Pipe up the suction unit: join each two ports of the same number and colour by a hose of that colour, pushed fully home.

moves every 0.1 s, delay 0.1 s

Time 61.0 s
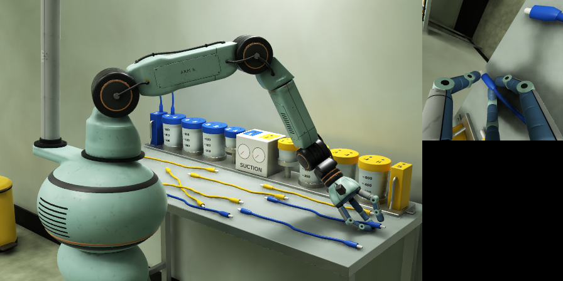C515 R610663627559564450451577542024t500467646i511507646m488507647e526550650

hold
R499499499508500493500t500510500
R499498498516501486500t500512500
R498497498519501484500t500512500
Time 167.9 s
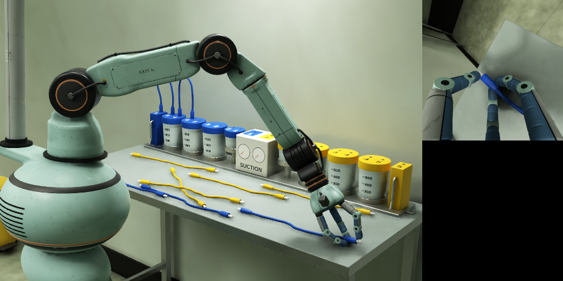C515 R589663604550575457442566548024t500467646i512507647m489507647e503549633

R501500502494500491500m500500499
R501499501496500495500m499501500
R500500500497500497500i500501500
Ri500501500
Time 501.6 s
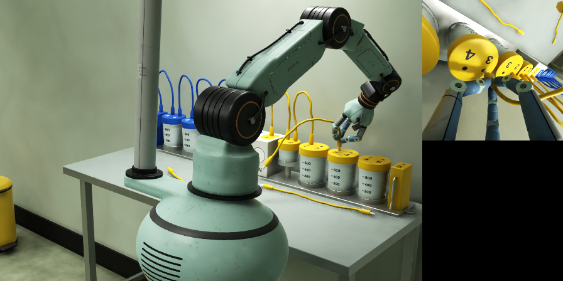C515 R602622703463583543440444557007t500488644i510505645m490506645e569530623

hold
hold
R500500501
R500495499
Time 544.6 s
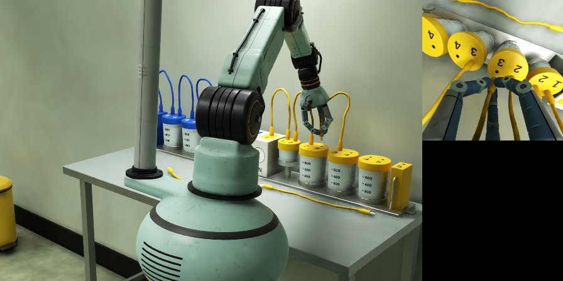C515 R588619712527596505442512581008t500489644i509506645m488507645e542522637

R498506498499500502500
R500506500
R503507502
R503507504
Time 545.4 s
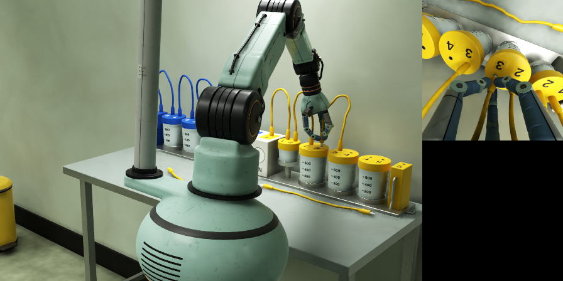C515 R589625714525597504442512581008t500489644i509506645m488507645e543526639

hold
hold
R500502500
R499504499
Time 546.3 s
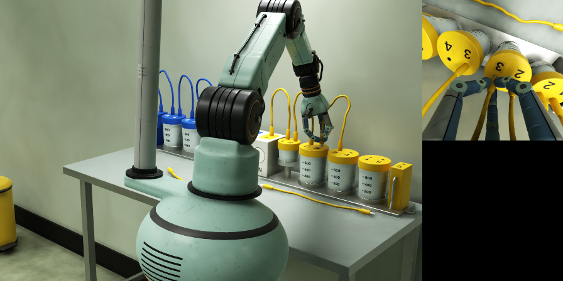C515 R589625713525597505442511581008t500489644i509506644m488507645e543526639

R501509500
R501511500
R501511499
R501513500
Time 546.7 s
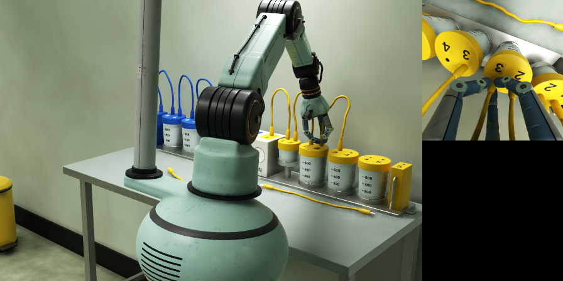C515 R589627713526597505442511581008t500489644i509506644m488507644e543527639

R502514500
R502515500
R502514500
R502515500
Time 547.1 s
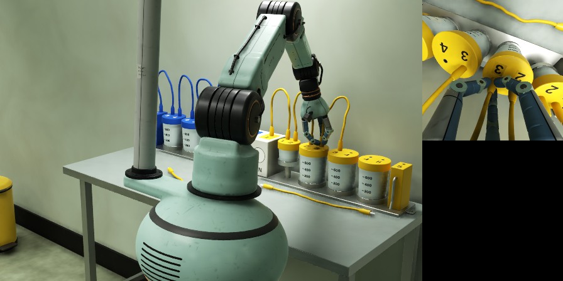C515 R589628713526597505442511581008t500489644i509506644m488507644e543528640

R501517499
hold
R502518500
hold
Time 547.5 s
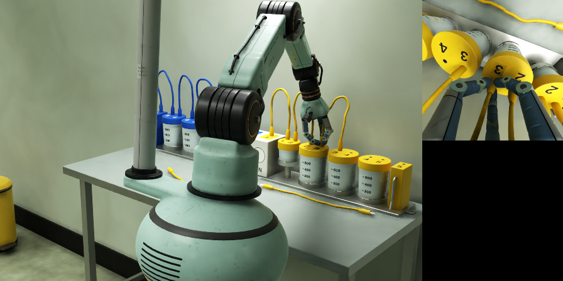C515 R589628713526597505442511581008t500489644i508506644m488506644e543528640

hold
R502508499t500519489i477487483m524486483
R502500499t500501500i499500500m501500500
R502498500t500498500i502501500m499500500
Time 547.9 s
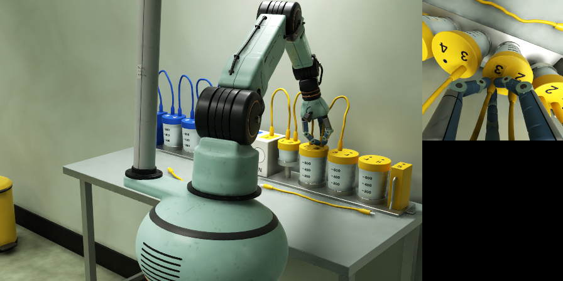C515 R589628713525597504442511581009t500488645i509506645m487507645e543527639

R501498500500501500500t500496500i503501500m497501500
R500495500500503500500t500496499i502501499
R499491500500505500500m498501500
R498486500500508500500
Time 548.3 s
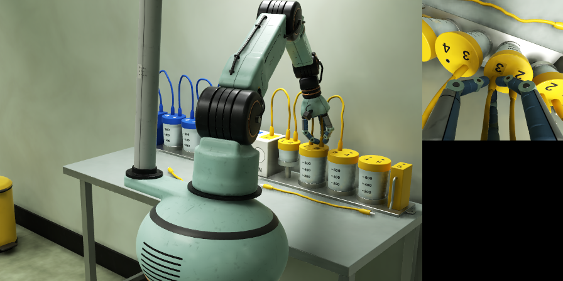C515 R589625713526597503446511583017t500483644i512508644m484508645e543527639

R496480500500511500500t500498501i504502501
R495470500500514500500t500497502i505502502m498501501
R495461500499515500500t500496502i505502502m498501501
R496454500499512500500i504502501m498502501
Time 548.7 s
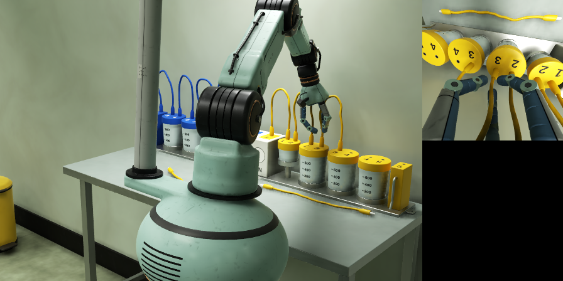C515 R587613713526597498463512592023t500480646i516510646m483510646e541523638

R498451501500507500500m498501501
R499450500t500499500
R498450498
R490457489
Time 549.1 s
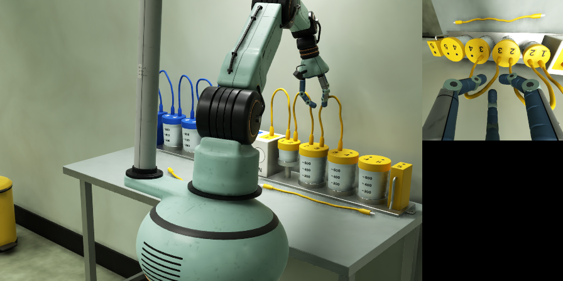C515 R586591713526597497468511594027t500479646i519511646m481510647e539518635

R481466478
R474482467498499499500
R474500462497498499500
R487519463493496497500
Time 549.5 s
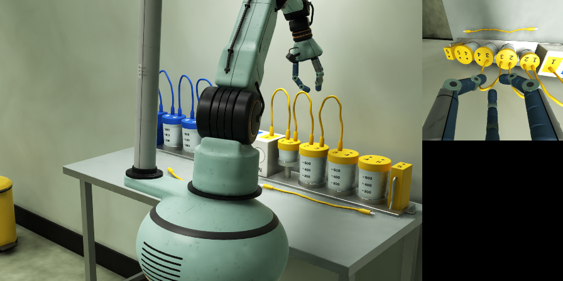C515 R576582700527596496467513594027t500479646i519511646m481510647e532502623

R505533469488493495500
R514541473486491495500
R517542474486491495500
R517542473486491494500
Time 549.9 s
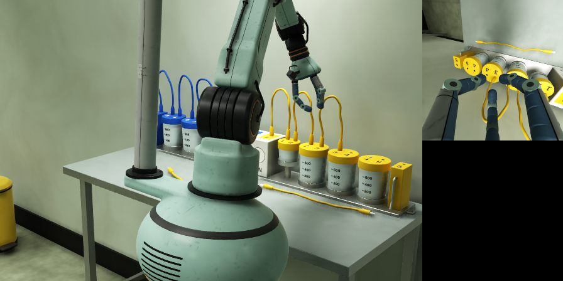C515 R581598687535592482458533585027t500479646i519511646m481510647e533504624

R516541474486491494500
R516542474486491494500
R516542474486491494500
R516542474486490493500
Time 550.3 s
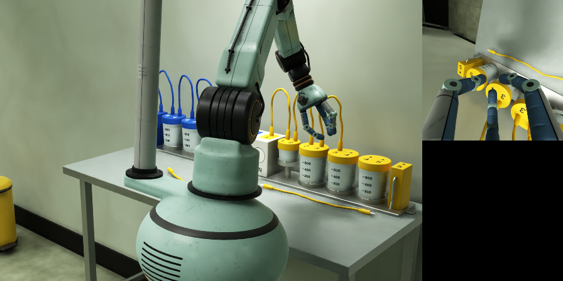C515 R588616675546583469451553569027t500479646i519511646m481510647e536511630

R516542474486490493500
R516543474487491494500
R517543474487491494500
R516541474487491494500
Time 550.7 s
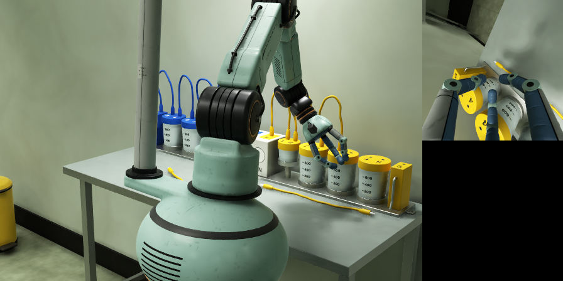C515 R596634663558571460449570550027t500479646i519511646m481510647e540522637

R515540474487491494500
R512532480490493495500
R509523485492495496500
R505511492496497498500
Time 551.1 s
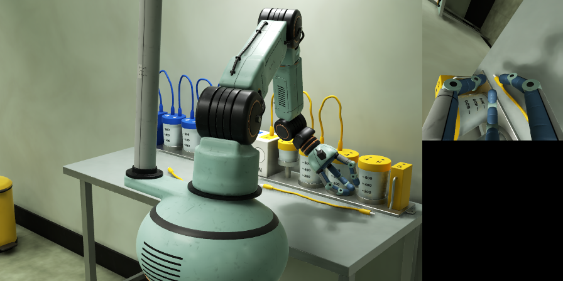C515 R602648654568559456450580532027t500479646i519511646m481510647e544534643

R502504497
R500501500
hold
hold
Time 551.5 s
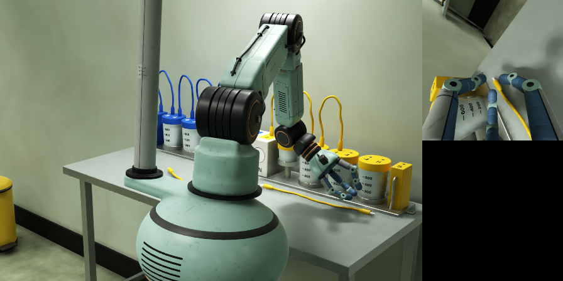C515 R602649653568559457450581530027t500479646i519511646m481510647e545535643

hold
R503499500503501505500t500488500i510506500m490506500
R506499501507501511500
R508498502511502516500
R509498502513503518500
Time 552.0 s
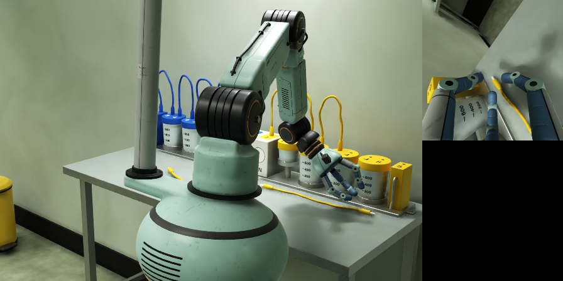C515 R604649654561569460442573536046t500468646i526516646m474515647e548529638

R510498502513503519500
R510498502513502520500
R511498502514502520500
R511498502513503519500
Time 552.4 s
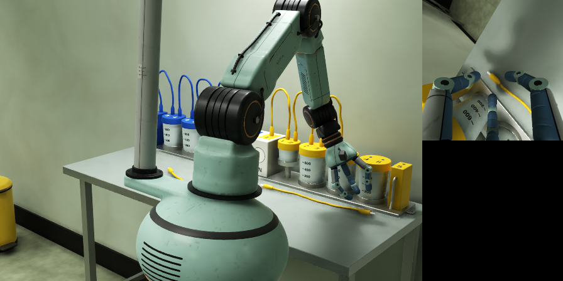C515 R607649655537589474427545551051t500467646i529517646m471516647e556522628

R511499502513503519500
R511499503513502519500
R509499502511502515500
R506500501508501511500
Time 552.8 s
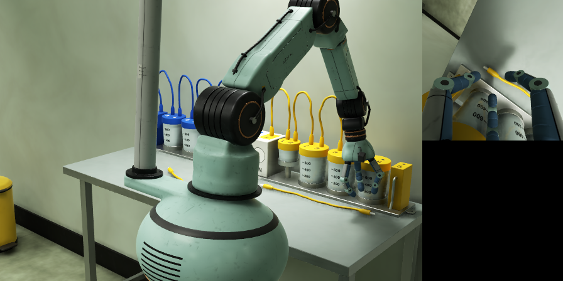C515 R611649657511599492421514560051t500467646i529517646m472517647e565522620

R504500502504501506500
Rm496498500
R502500501500501501500
Rm493498500
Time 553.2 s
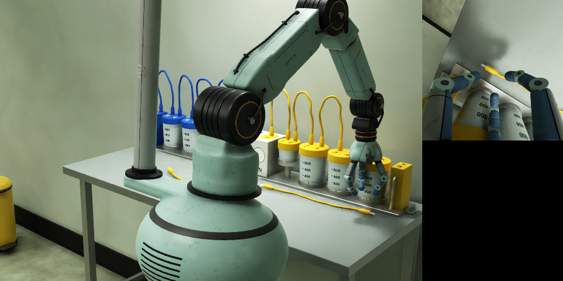C515 R612649657504600497420505560049t500467646i529517646m476518646e567522619

Rm492498500
Rm492497500
Rm491497500
R502499502m491496500
Ri491494500m498497500
Ri488493500m510491500
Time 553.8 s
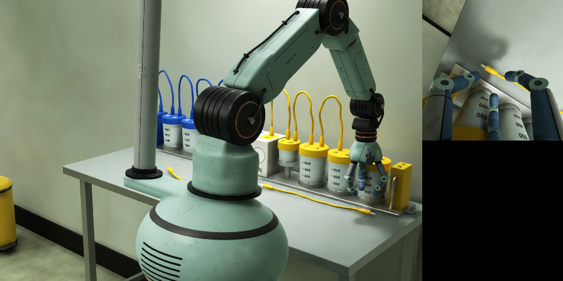C515 R612649657504600497420505560048t500467646i527516646m474518646e567522619

Rm510489501
Rm508490501
Rm505494500
Ri499499500m505495499
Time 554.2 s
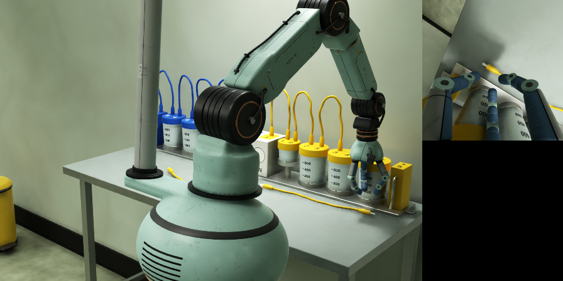C515 R613649657503600497420504560031t500467646i517510646m485508647e567522619

hold
Rm503498500
hold
hold
R499507500500499500500
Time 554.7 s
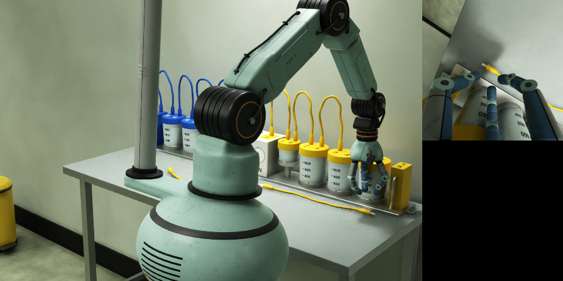C515 R612649657503600497421504561027t500467646i517510646m489505647e567522619

R499514500501498500500
R499519499501497500500
R499521499500497500500
R499522500500498500500
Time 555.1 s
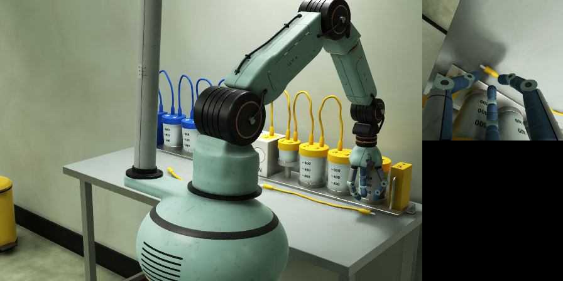C515 R612655657503600498419504558027t500467646i517510646m489505647e569527621

R499521501
R499517500500499500500
R500512500
R500508499
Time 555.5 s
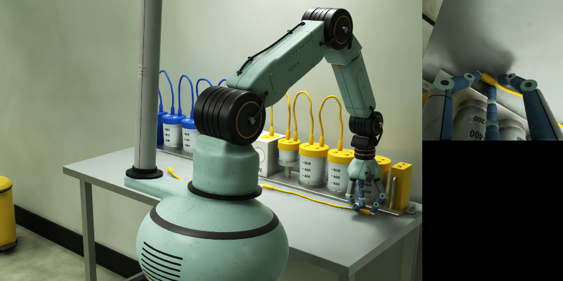C515 R612663657503600498418504556028t500466646i517510646m489505647e571532623

hold
Rt500500501
hold
hold
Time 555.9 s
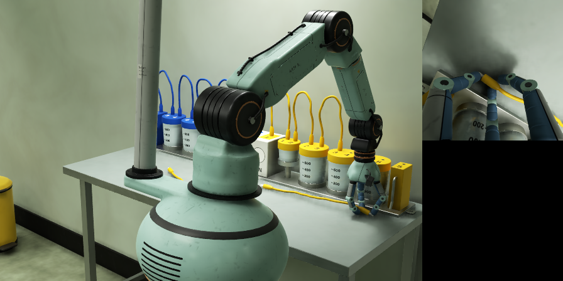C515 R612664657504600498418504556027t500468646i517510646m489505647e571532623

hold
R500502500
hold
hold
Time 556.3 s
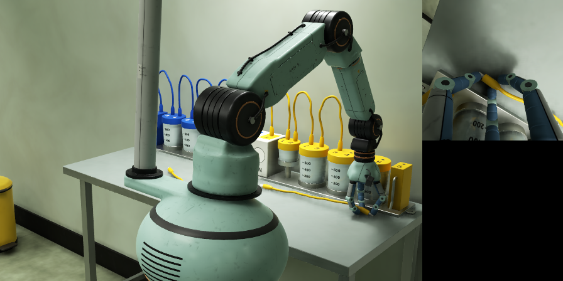C515 R612664657504600498418504557026t500468646i517510646m489505647e571532623

hold
Ri495497501m502500500
Rm500501500
Ri496498500m500502500
Ri495497498m499503499
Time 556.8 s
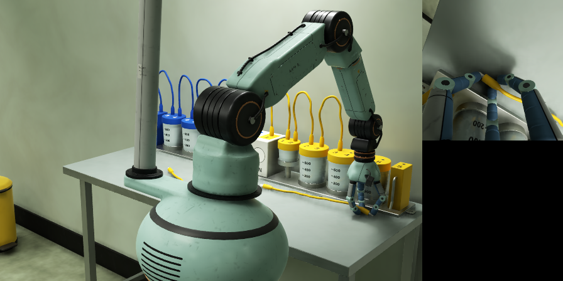C515 R612664657504600498418504557025t500468646i514508648m489505647e571532623

Ri493496497m499504499
Ri492495497
Ri492495496m500502499
Rm502499499
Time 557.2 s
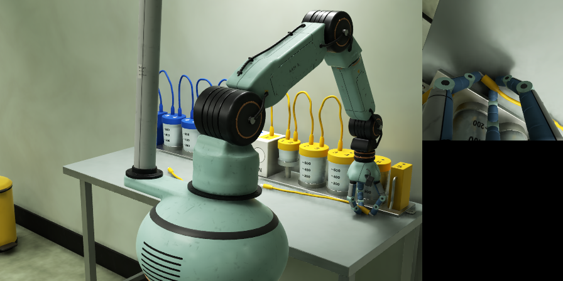C515 R612664657504600498418504556025t500467646i510506646m486509647e571532623

Ri496497497m504497499
hold
hold
R499501500496500494500
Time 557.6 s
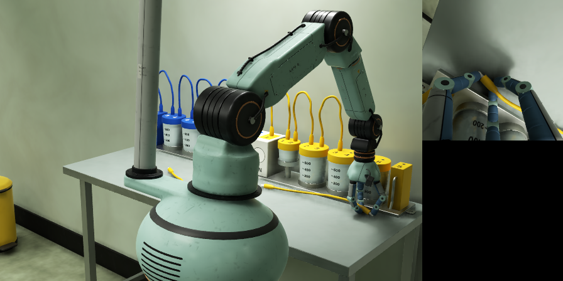C515 R612664657504600498418504556024t500467646i509506645m487508647e571532623

R498500501492500487500
R496499503488500482500i504502502m502499500
R496499503486500479500i506504503m502499500
R496499503483500475500i508506504m503499500
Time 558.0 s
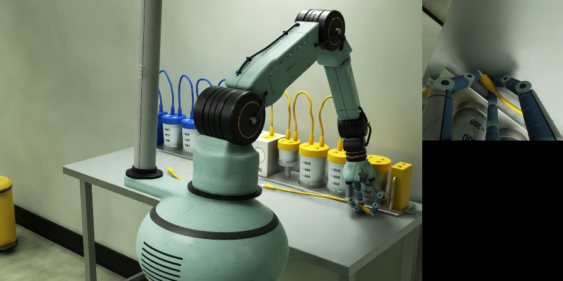C515 R611664657524596484421529554024t500466647i511506646m488507647e563533631

R496500503483500474500i503503502
R497500504484500474500i500502501m501499500
R498501503487500480500i498500500m499500500
Ri495499498
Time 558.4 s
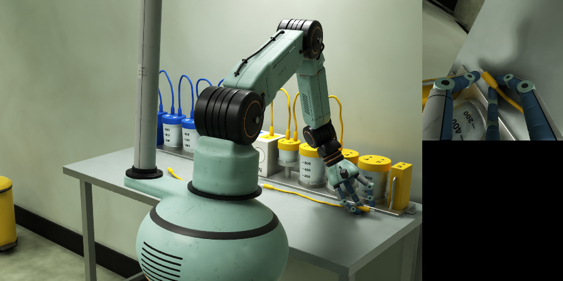C515 R611663658554575463438566543026t500466647i514508648m490506647e554543642

R500500500i493498497
Ri495498497
Ri497497498m500501500
R500500500i500498499m501501499
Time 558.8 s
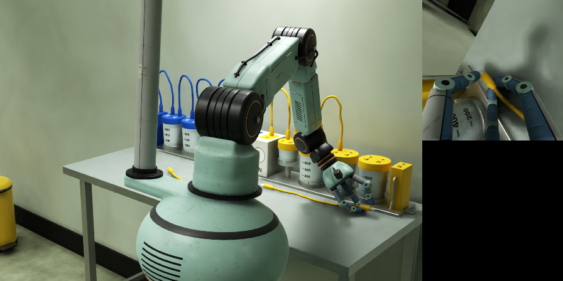C515 R611663658558571461441570541023t500466647i509507646m488507647e553544642

Ri503499500
Ri503500501
Ri502501501
Rm500499500
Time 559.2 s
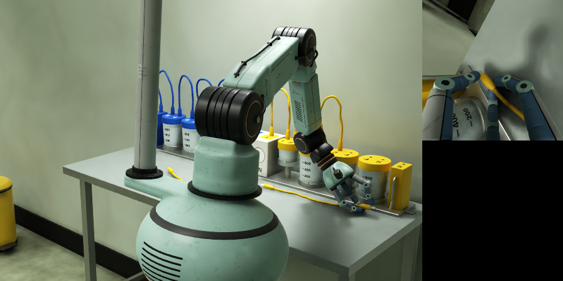C515 R611663658558571461441570541024t500466647i511505646m489507646e553544642

Ri500501501
hold
hold
hold
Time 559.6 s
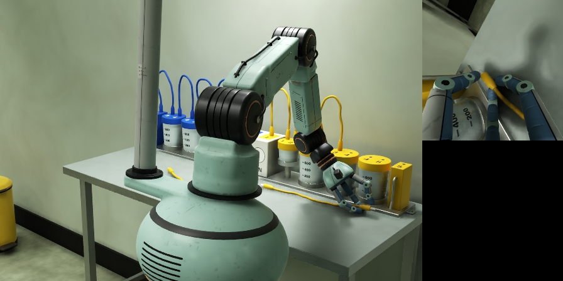C515 R611663658558571461441570541025t500466647i512506647m488507646e553544642

R498499500506502489500t500513500
R497498500512504480500
R497498500516503480500t500513500
R498498499519501483500t500505499i498499499
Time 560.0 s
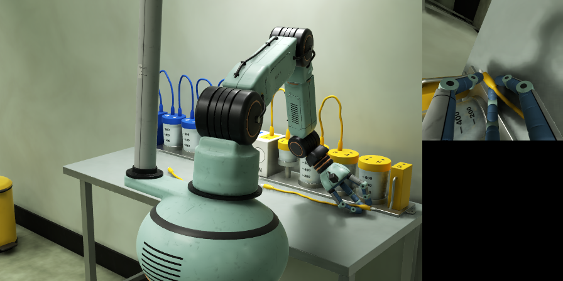C515 R610662658569564466456574551017t500477647i512507647m488507646e550545644

R499496498521500485500t500508496i486492492m513493493
R499495499519500487500t500516490i474485481m524486482
R499497500512500492500t500521487i469482474m530483475
Rt500522488i469483475m530484476
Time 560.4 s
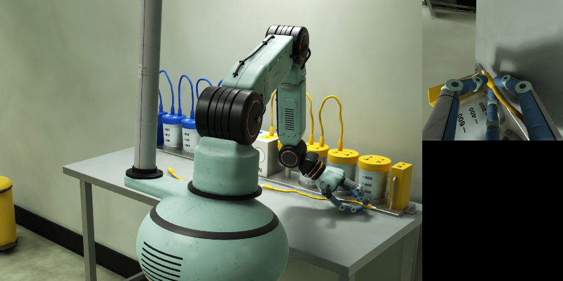C515 R610660658582555482472565570009t500482645i509504645m491504645e549543644

R500500500501500499500t500521488
hold
R500499500
R500497500
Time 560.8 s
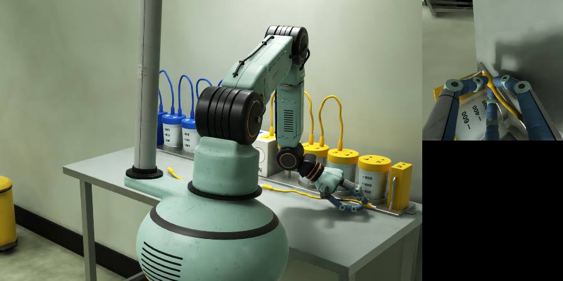C515 R610660658583553484473564572008t500483644i509503645m491503645e549543645

R500494500
R500490500
R500487500
R500487500
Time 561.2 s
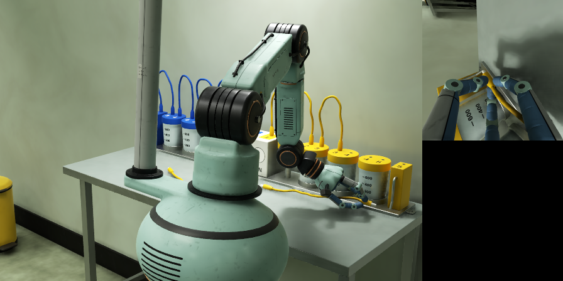C515 R610657659583553484473564572008t500483644i509503645m491503645e548540643

R500492500
hold
hold
R492494496502503498500
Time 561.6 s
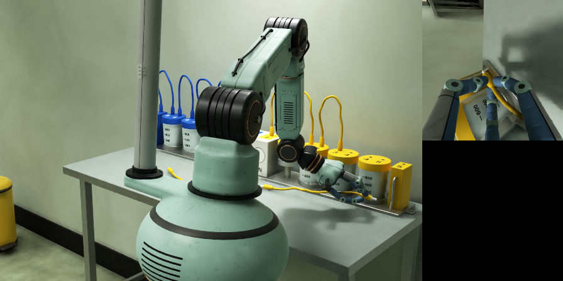C515 R610654658583554484473564572008t500483644i509503645m491503645e548538643

R484488492504506496500
R481479494508508496500
R483473497513509499500
R488469500515510502500
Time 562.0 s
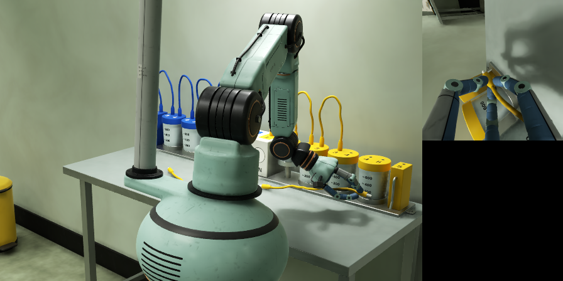C515 R604647656584552481482558579008t500483644i509503646m491503645e542530641

R493470504515509504500
R495469506516509505500
R496469505516508506500
R495468505516508506500
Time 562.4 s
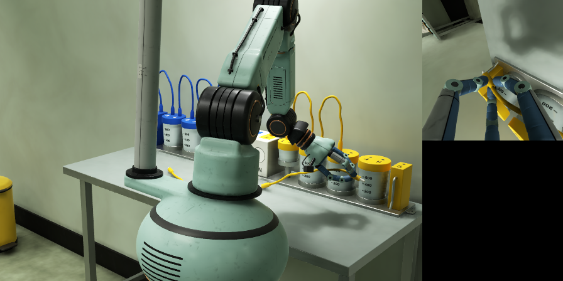C515 R600634658578561484491536593008t500483644i509503646m491503645e539515632

R495470505515508506500
R493471506515508507500
R491472506515507508500
R488472505515505510500
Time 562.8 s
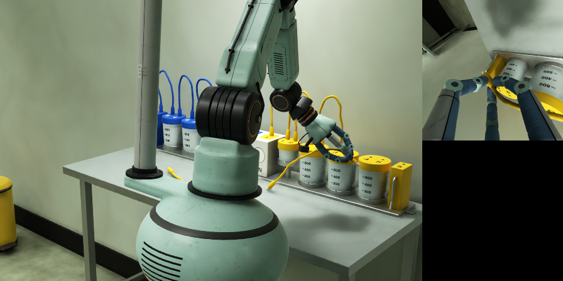C515 R597621661570571491500513599008t500483644i509503646m491503645e536502621

R487475504514503511500
R489481504511502509500
R492487504508502507500
R496493503
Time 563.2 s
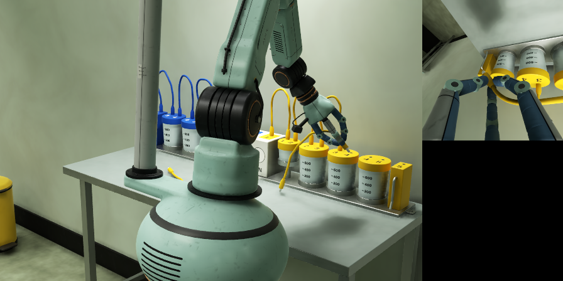C515 R592612663559580503504494600008t500483644i510503646m492503645e532494610

hold
R500500500
hold
hold
